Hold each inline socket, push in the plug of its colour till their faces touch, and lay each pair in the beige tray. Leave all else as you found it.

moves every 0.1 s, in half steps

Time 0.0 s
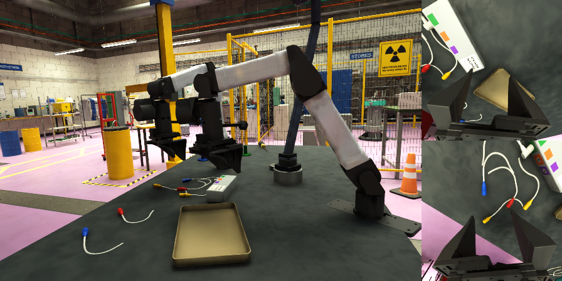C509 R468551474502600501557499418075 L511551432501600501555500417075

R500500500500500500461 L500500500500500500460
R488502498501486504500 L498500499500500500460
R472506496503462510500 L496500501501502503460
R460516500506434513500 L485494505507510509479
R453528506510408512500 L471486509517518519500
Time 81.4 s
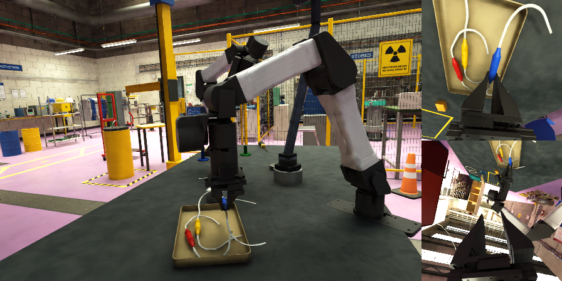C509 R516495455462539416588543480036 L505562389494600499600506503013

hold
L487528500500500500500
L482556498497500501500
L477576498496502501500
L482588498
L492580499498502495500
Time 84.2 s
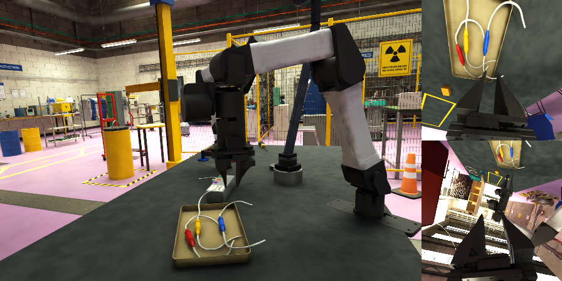C509 R516495455462539416588543480036 L509547385494600498600506501023

hold
hold
hold
hold
hold
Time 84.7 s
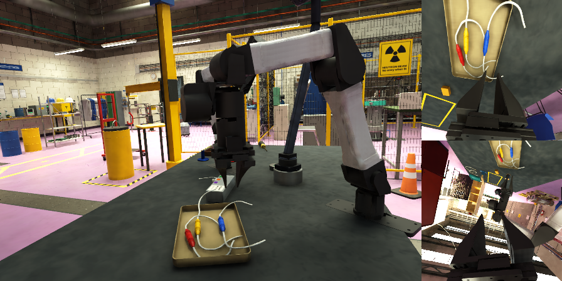C509 R516495455462539416588543480036 L509547385494600498600506501023

done
